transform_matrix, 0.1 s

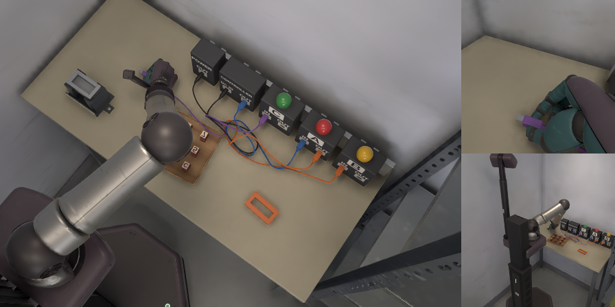R 595 198 16, -7 56 -83, 99 13 0, 1, tips 15 34 124, 16 58 125, 6 44 71, -9 40 64, -21 39 57. Camera 183 -386 1461, 24 16 -96, 58 -81 0
matrix: -0.106 0.992 -0.075 0.595 0.821 0.129 0.556 0.198 0.561 -0.003 -0.828 0.016; gripper: 0.001; thumb: 0.015 0.034 0.124; index: 0.016 0.058 0.125; middle: 0.006 0.044 0.071; ring: -0.009 0.040 0.064; little: -0.021 0.039 0.057

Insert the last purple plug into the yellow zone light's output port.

matrix: -0.107 0.992 -0.074 0.595 0.821 0.130 0.557 0.199 0.561 -0.001 -0.828 0.028; gripper: 0.000; thumb: 0.015 0.040 0.123; index: 0.017 0.051 0.123; middle: 0.006 0.044 0.068; ring: -0.009 0.040 0.061; little: -0.020 0.040 0.055
